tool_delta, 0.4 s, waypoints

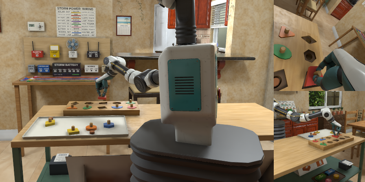R -210 365 1597, 0 100 -1, -91 0 42, 3, tips 16 34 124, 16 59 126, 7 45 63, -10 43 56, -22 41 51. Base. Camera 461, 0 21 98, 100 -2 0

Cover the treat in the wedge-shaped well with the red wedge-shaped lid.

R489501504500499500497t500508498i501492498m500500500r500500500l501500500 B500500500
